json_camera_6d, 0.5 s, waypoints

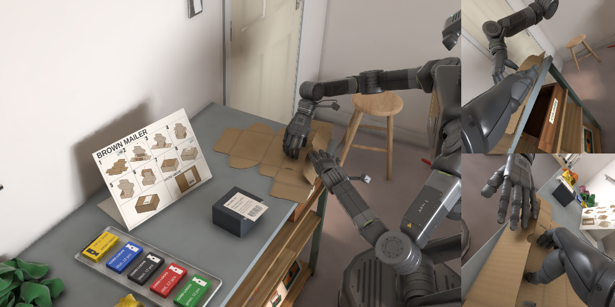R 257 -14 1773, -1 81 59, -48 51 -71, 73, tips 15 3 124, 21 91 126, 4 91 125, -12 92 122, -27 93 108. L 335 91 1677, -1 51 86, 0 86 -51, 28, tips 56 -104 74, 26 -140 101, 4 -153 102, -18 -145 98, -40 -126 80. Base. Camera 1831, 0 -81 -59
{"right": {"position": [0.257, -0.014, 1.773], "rotation": [0.875, 0.294, -0.385, -0.485, 0.509, -0.711], "gripper": 0.073, "thumb": [0.015, 0.003, 0.124], "index": [0.021, 0.091, 0.126], "middle": [0.004, 0.091, 0.125], "ring": [-0.012, 0.092, 0.122], "little": [-0.027, 0.093, 0.108]}, "left": {"position": [0.335, 0.091, 1.677], "rotation": [1.000, 0.002, 0.007, 0.002, 0.860, -0.510], "gripper": 0.028, "thumb": [0.056, -0.104, 0.074], "index": [0.026, -0.140, 0.101], "middle": [0.004, -0.153, 0.102], "ring": [-0.018, -0.145, 0.098], "little": [-0.040, -0.126, 0.080]}, "base": [0.000, 0.000, 0.000]}

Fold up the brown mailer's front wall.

{"right": {"position": [0.258, -0.017, 1.774], "rotation": [0.875, 0.288, -0.390, -0.485, 0.510, -0.710], "gripper": 0.071, "thumb": [0.015, 0.005, 0.125], "index": [0.021, 0.091, 0.126], "middle": [0.005, 0.091, 0.126], "ring": [-0.012, 0.091, 0.122], "little": [-0.027, 0.093, 0.108]}, "left": {"position": [0.371, 0.086, 1.658], "rotation": [1.000, -0.006, 0.009, 0.010, 0.859, -0.511], "gripper": 0.028, "thumb": [0.056, -0.104, 0.074], "index": [0.027, -0.143, 0.097], "middle": [0.004, -0.152, 0.103], "ring": [-0.018, -0.145, 0.098], "little": [-0.043, -0.123, 0.084]}, "base": [0.000, 0.000, 0.001]}
